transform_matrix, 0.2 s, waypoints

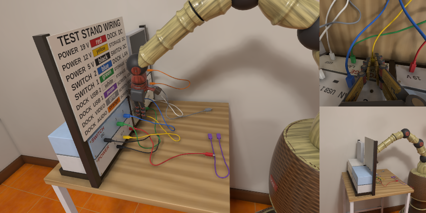R 731 -228 72, 13 -30 -94, 16 95 -28, 10. Base. Camera 515 573 549, 14 -87 -48, -99 -10 -10
matrix: -0.978 0.163 0.128 0.731 0.119 0.946 -0.301 -0.228 -0.170 -0.279 -0.945 0.072; gripper: 0.010
base: 0.000 0.000 0.000

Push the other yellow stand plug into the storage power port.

matrix: -0.978 0.164 0.129 0.732 0.118 0.946 -0.303 -0.228 -0.171 -0.281 -0.944 0.070; gripper: 0.000
